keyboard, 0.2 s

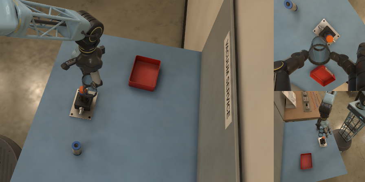R -85 997 691, 0 100 0, -54 0 84, 50, tips 0 -38 175, 30 103 173, 0 36 178, -30 96 176. Camera 2078, 8 84 54, 99 -10 0

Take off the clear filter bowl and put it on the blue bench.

> d24 f16 s21 e22 x15
